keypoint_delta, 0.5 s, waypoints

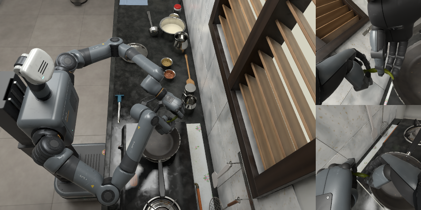R 112 1025 541, 43 62 65, 47 46 -75, 3, tips 16 38 123, 24 58 124, 6 58 124, -13 53 121. L 158 1015 563, 50 85 -17, -66 50 56, 0, tips 17 -34 107, 24 -53 108, 6 -45 63, -14 -43 56. Camera 1276, 4 85 52, 100 -5 0

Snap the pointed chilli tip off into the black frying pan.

R487506494501503496497499503t505528487i499482492m500490496r500499499 L500500500t506485492i499514490m500500500r500500500
